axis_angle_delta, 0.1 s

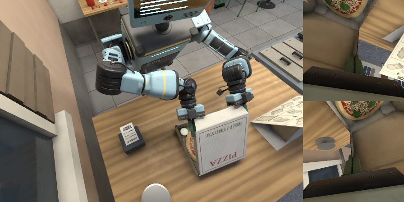R 605 -89 238, 80 -18 -57, 31 94 13, 2. L 643 158 242, 82 -7 -56, 0 99 -13, 3. Base. Camera 707 -315 835, -48 19 -86, 43 90 -4

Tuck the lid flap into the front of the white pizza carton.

right position: -3.2 0.7 -3.2; rotation: -0.19 -0.98 0.00 9.3; gripper: 0.0
left position: -2.8 0.5 -3.5; rotation: -0.15 -0.98 0.16 9.1; gripper: 0.1
base: 0.0 0.0 0.0
